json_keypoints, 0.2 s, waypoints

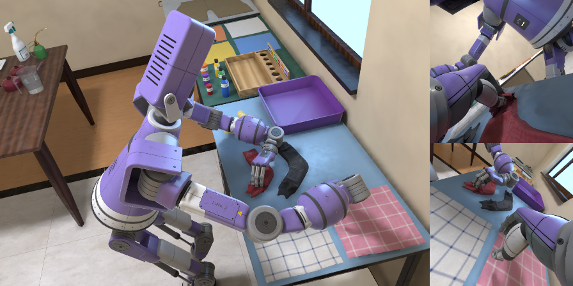R 585 -109 854, 0 0 -100, -17 99 0, 48, tips 15 15 124, 21 78 126, 4 79 125, -12 79 122. L 352 87 790, -30 -60 -74, 37 64 -67, 0, tips 14 -36 126, 20 -52 126, 4 -50 127, -12 -47 121. Base. Camera 302 -881 1876, -6 75 -66, 99 -3 -13
{"right": {"points": [584.7, -108.7, 973.9, 590.6, -142.1, 853.9, 579.2, -75.3, 853.9], "thumb": [15.2, 15.4, 124.4], "index": [21.0, 77.9, 125.5], "middle": [4.0, 78.5, 125.2], "ring": [-12.3, 78.6, 121.9]}, "left": {"points": [388.2, 158.3, 878.5, 355.5, 92.9, 782.8, 348.0, 80.1, 796.2], "thumb": [14.5, -36.3, 125.6], "index": [20.4, -51.7, 126.0], "middle": [3.7, -50.2, 127.3], "ring": [-12.4, -47.0, 121.4]}, "base": [0.0, 0.0, 0.000]}

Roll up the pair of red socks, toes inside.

{"right": {"points": [584.7, -108.7, 973.8, 590.6, -142.3, 853.8, 579.2, -75.0, 853.8], "thumb": [15.4, 15.3, 124.4], "index": [21.0, 78.1, 125.5], "middle": [4.1, 78.8, 125.0], "ring": [-12.3, 78.7, 121.9]}, "left": {"points": [388.3, 157.0, 885.5, 355.0, 93.1, 789.0, 347.4, 80.2, 802.3], "thumb": [15.5, -44.3, 122.6], "index": [21.0, -51.2, 125.0], "middle": [3.8, -50.7, 124.8], "ring": [-12.4, -51.5, 121.4]}}
